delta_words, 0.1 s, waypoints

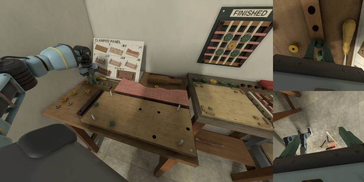R 464 273 -66, 0 100 0, 88 1 -47, 110. L -322 391 555, 0 100 -1, 65 1 76, 21. Base. Head 29 41. Camera 1228, 0 66 75, 100 0 0

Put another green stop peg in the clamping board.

R down 1 near 1 L up 15 cw 1 close 21 B500500500
